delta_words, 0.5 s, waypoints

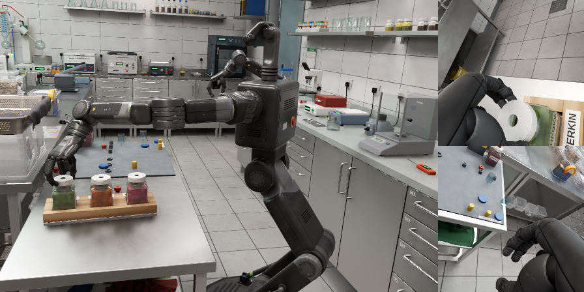R 2 282 2045, 0 100 0, -98 0 22, 30, tips 15 25 125, 24 69 126, 6 69 125, -10 40 66, -21 39 60. L -473 450 1168, 6 100 -1, 53 -2 85, 51, tips 15 -14 125, 24 -80 125, 6 -79 125, -10 -40 60, -21 -40 54. Base. Camera 585, 1 26 96, 100 -5 0

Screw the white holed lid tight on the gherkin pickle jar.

R right 0 tipaway 0 open 1t500500500i500500500m500500500r500501499l500500500 L right 0 tipaway 4 cw 55 tipright 1 close 14t505453484i497526494m500522493r499498497l500498498 B500500500
